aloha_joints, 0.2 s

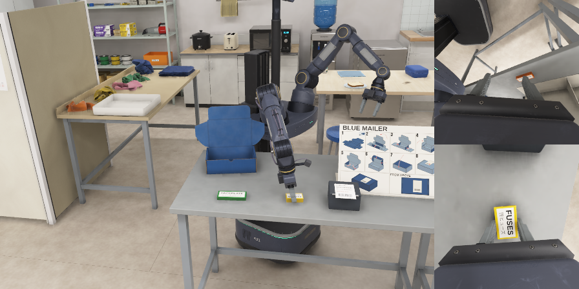R joints 51 57 4 48 -5 60 -86, 478 -630 18, 17 12 -98, 60 -80 0, 44. L joints -5 34 -6 93 15 58 72, 480 116 180, -9 -49 -87, 99 -17 0, 70. Torso joints 538. Base. Camera 1257 -1964 912, -62 69 -39, 76 65 -5
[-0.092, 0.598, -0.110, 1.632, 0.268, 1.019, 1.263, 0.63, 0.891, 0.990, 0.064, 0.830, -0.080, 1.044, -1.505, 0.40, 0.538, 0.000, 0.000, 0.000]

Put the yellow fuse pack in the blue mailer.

[-0.092, 0.597, -0.110, 1.633, 0.268, 1.018, 1.261, 0.63, 0.886, 0.938, 0.064, 0.862, -0.079, 1.065, -1.499, 0.32, 0.538, 0.000, 0.000, 0.000]
